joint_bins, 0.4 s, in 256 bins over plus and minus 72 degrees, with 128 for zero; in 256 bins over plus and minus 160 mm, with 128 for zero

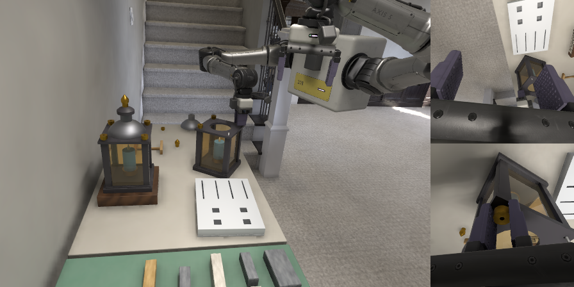R joints 83 27 -93 122 81 -88 -73, 384 -47 203, 0 0 -100, 19 98 0, 20. L joints 120 59 -97 92 107 -109 86, 498 382 483, 0 0 -100, 77 -64 0, 94. Torso joints 396. Base. Camera 950 861 603, -41 -81 -43, -90 42 7

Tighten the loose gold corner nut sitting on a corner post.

126 128 131 128 128 125 209 32 128 128 128 127 128 127 128 255 126 128 128 128
